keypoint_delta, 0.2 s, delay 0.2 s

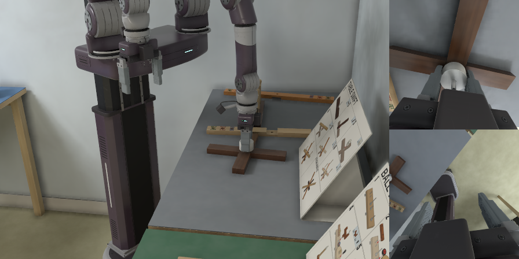R -160 402 1204, 0 100 0, -77 0 -64, 94. L 150 698 1404, 0 100 0, -24 0 -97, 47. Base. Camera 739, -2 41 91, 100 4 0

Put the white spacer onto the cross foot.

R499500500 L500504500502501509498501491 B500500500
